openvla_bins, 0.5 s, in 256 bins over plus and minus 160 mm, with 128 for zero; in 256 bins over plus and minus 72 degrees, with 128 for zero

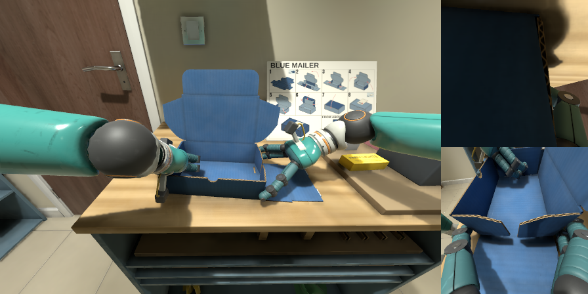R 94 65 381, -85 46 26, 1 -48 88, 126, tips 0 -80 143, 12 82 142, -12 76 145. L -110 48 415, 4 19 98, -100 -4 5, 9, tips 0 16 128, 12 -11 129, -12 -9 129. Base. Head 0 31. Camera 278, 0 -85 -52

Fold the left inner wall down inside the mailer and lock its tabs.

128 128 128 128 128 128 255 128 123 126 128 132 126 128 133 126 128 132 131 128 127 128 0 128 129 128 128 127 128 128 127 128 128 128 128 128 128
